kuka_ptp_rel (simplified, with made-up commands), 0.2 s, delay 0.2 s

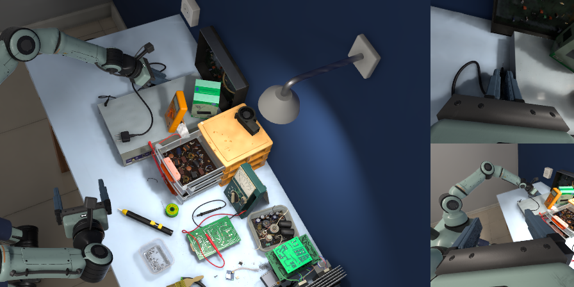R joints -6 10 -6 99 49 85 65, 316 -52 358, -18 92 -35, 98 18 -1, 94. L joints 50 52 33 69 114 -6 26, 557 511 24, 74 14 -66, 26 -96 9, 14. Torso joints 287. Camera 426 -664 1654, 15 49 -86, 99 -10 12

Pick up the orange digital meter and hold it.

R: PTP_REL {A1 1.25, A2 2.69, A3 0.74, A4 7.53, A5 8.74, A6 -5.93, A7 -12.96}
L: PTP_REL {A1 -3.32, A2 -7.09, A3 -7.36, A4 6.93, A5 -0.87, A6 4.35, A7 7.07}
L: GRIP(19.5)
